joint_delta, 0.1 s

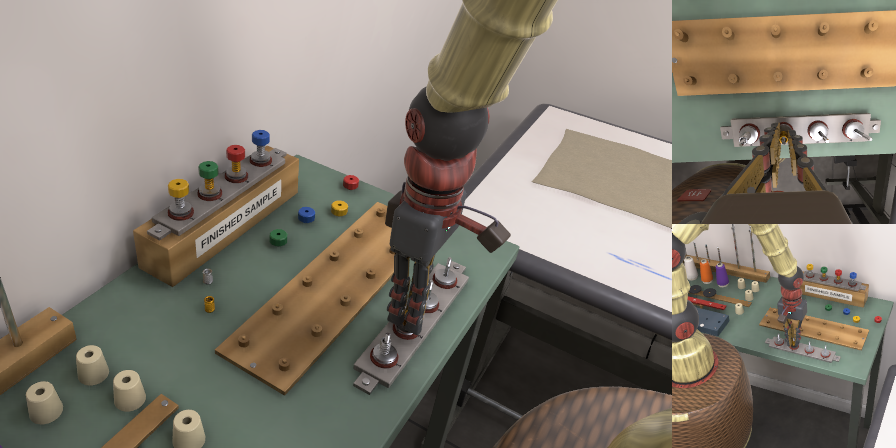R joints 32 4 44 111 -1 20 -33, 364 -210 45, 0 0 -100, 3 -100 0, 11. Torso joints 253. Camera 147 349 623, 42 -68 -60, -82 -57 7

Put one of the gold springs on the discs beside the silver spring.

R500501500499501500499515
